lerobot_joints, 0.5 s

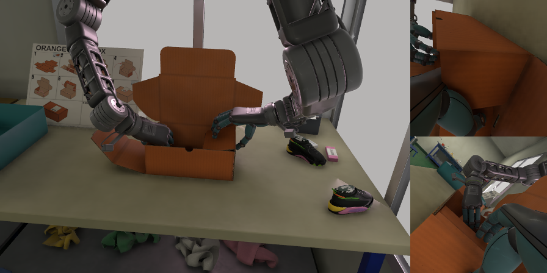R joints 3 38 -55 94 94 -76 -124, 150 -77 81, -24 43 -87, -74 50 45, 60, tips 15 11 125, 21 85 125, 4 87 125, -12 87 122. L joints -40 13 -67 79 -94 -77 60, -8 61 30, 38 61 -70, -82 57 5, 0, tips 17 -45 120, 20 -58 124, 4 -55 123, -12 -57 122. Torso joints 577. Base. Camera -333 -773 495, 45 78 -43, 87 -49 4
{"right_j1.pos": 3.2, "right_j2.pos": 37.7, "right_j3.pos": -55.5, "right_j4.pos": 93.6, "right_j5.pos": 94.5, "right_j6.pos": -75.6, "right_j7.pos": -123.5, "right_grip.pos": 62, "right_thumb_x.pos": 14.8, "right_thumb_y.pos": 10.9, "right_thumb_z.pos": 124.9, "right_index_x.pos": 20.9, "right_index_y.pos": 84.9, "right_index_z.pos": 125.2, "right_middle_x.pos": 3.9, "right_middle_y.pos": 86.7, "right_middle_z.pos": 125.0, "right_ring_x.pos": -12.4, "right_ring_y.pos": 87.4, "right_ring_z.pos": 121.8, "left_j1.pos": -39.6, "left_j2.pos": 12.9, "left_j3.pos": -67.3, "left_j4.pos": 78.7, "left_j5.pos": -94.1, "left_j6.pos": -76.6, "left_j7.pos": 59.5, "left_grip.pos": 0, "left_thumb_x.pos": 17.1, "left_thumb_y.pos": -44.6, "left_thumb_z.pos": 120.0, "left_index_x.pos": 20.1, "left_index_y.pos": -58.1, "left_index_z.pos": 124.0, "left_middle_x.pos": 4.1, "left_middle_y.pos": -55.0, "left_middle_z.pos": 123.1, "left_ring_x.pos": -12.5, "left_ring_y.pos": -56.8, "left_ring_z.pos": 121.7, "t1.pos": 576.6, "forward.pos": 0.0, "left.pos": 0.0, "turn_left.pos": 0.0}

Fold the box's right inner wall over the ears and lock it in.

{"right_j1.pos": -1.0, "right_j2.pos": 40.2, "right_j3.pos": -55.2, "right_j4.pos": 97.7, "right_j5.pos": 87.2, "right_j6.pos": -64.9, "right_j7.pos": -127.7, "right_grip.pos": 47, "right_thumb_x.pos": 16.2, "right_thumb_y.pos": 18.0, "right_thumb_z.pos": 124.3, "right_index_x.pos": 21.0, "right_index_y.pos": 75.8, "right_index_z.pos": 125.2, "right_middle_x.pos": 3.9, "right_middle_y.pos": 79.8, "right_middle_z.pos": 125.1, "right_ring_x.pos": -12.3, "right_ring_y.pos": 76.3, "right_ring_z.pos": 121.8, "left_j1.pos": -39.2, "left_j2.pos": 12.1, "left_j3.pos": -67.3, "left_j4.pos": 76.5, "left_j5.pos": -95.0, "left_j6.pos": -77.8, "left_j7.pos": 59.8, "left_grip.pos": 0, "left_thumb_x.pos": 17.6, "left_thumb_y.pos": -57.3, "left_thumb_z.pos": 114.6, "left_index_x.pos": 20.1, "left_index_y.pos": -45.9, "left_index_z.pos": 119.3, "left_middle_x.pos": 4.2, "left_middle_y.pos": -53.2, "left_middle_z.pos": 122.3, "left_ring_x.pos": -12.5, "left_ring_y.pos": -57.1, "left_ring_z.pos": 121.7, "t1.pos": 575.9, "forward.pos": -0.1, "left.pos": 0.1, "turn_left.pos": 0.0}
